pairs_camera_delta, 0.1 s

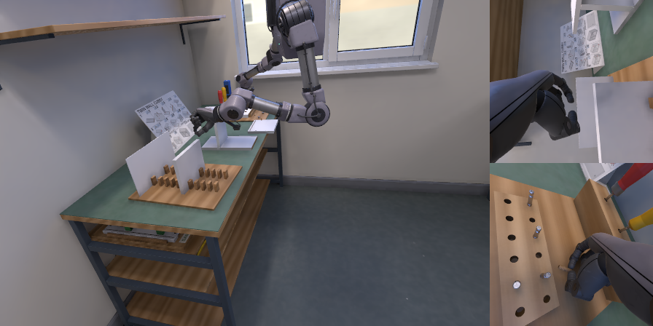R -15 -391 2024, 27 76 59, -83 49 -25, 0, tips 15 38 108, 22 55 109, 5 43 69, -11 40 61, -27 38 55. L -214 -127 1122, -73 68 12, 41 57 -71, 6, tips 16 -31 108, 22 -62 110, 5 -43 74, -11 -40 66, -27 -38 59. Base. Camera 1417, -11 -88 -47

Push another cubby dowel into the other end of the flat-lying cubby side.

R: position x=+5 y=+2 z=+3 rotation rx=+0.4 ry=+0.3 rz=-0.5 thumb thumb_x=+1 thumb_y=+7 thumb_z=-4 index index_x=-1 index_y=-7 index_z=-4 middle middle_x=+0 middle_y=+0 middle_z=-3 ring ring_x=+0 ring_y=+0 ring_z=-2 little little_x=+0 little_y=+1 little_z=-2 | L: position x=+1 y=+0 z=+0 grip=+1 thumb thumb_x=+0 thumb_y=+1 thumb_z=+0 index index_x=+0 index_y=+0 index_z=+0 middle middle_x=+0 middle_y=+0 middle_z=+0 ring ring_x=+0 ring_y=+0 ring_z=+0 little little_x=+0 little_y=+0 little_z=+0
